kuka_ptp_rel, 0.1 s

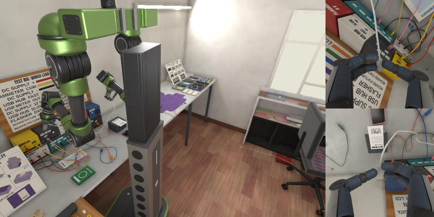R joints 10 -17 134 -45 -106 -100, 340 -346 1101, 14 -7 -99, 25 97 -3, 9, tips 0 -13 128, 12 11 130, -12 14 131. L joints -23 5 107 -27 -106 -50, 543 71 1072, 47 -26 -84, -21 89 -39, 6, tips 0 13 129, 12 -11 131, -12 -11 131. Torso joints 826. Base. Camera -456 710 1757, 28 -82 -50, -94 -33 2

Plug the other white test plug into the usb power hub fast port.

R: GRIP(0.0)
L: PTP_REL {A1 -0.64, A2 1.75, A3 -4.57, A4 -1.22, A5 1.52, A6 -6.12}
L: GRIP(0.0)
